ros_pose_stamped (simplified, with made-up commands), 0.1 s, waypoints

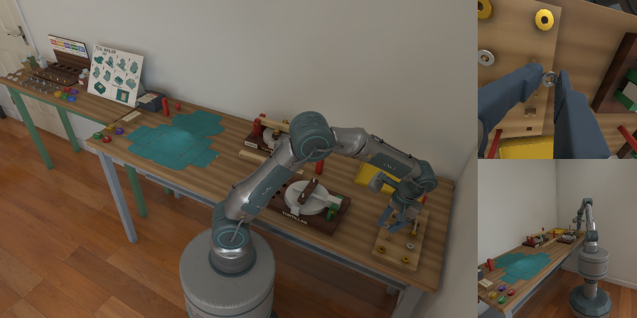R 397 -384 77, -1 21 -98, -1 98 21, 22. Base. Camera -508 -497 987, 60 50 -62, 63 -78 -2
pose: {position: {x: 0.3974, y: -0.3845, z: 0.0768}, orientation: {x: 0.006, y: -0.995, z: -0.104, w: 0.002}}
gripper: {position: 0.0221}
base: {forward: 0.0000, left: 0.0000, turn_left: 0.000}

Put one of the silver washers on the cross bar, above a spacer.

pose: {position: {x: 0.4120, y: -0.2904, z: 0.1024}, orientation: {x: 0.005, y: -0.995, z: -0.102, w: 0.001}}
gripper: {position: 0.0183}
base: {forward: 0.0001, left: -0.0001, turn_left: 0.000}
